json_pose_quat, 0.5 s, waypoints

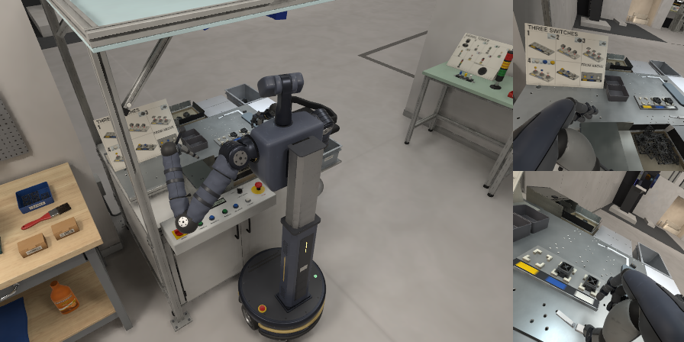R 595 -199 204, 11 22 -97, 99 3 12, 26, tips 15 18 124, 15 75 125, 6 43 74, -10 41 64, -21 39 58. L 382 307 361, 9 -70 -71, -97 -21 9, 96, tips 15 12 123, 21 -106 124, 4 -106 125, -13 -107 122, -28 -104 102. Base. Camera -937 742 1350, 66 -41 -64, -54 -84 -2
{"right": {"position": [0.595, -0.199, 0.204], "rotation": [0.035, -0.687, -0.716, -0.120], "gripper": 0.026, "thumb": [0.015, 0.018, 0.124], "index": [0.015, 0.075, 0.125], "middle": [0.006, 0.043, 0.074], "ring": [-0.010, 0.041, 0.064], "little": [-0.021, 0.039, 0.058]}, "left": {"position": [0.382, 0.307, 0.361], "rotation": [0.270, 0.731, -0.567, 0.268], "gripper": 0.096, "thumb": [0.015, 0.012, 0.123], "index": [0.021, -0.106, 0.124], "middle": [0.004, -0.106, 0.125], "ring": [-0.013, -0.107, 0.122], "little": [-0.028, -0.104, 0.102]}, "base": [0.000, 0.000, 0.000]}

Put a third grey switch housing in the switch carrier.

{"right": {"position": [0.462, -0.345, 0.205], "rotation": [0.060, -0.660, -0.740, -0.115], "middle": [0.006, 0.043, 0.073], "ring": [-0.010, 0.041, 0.066], "little": [-0.021, 0.039, 0.059]}, "left": {"rotation": [0.269, 0.731, -0.567, 0.268]}}
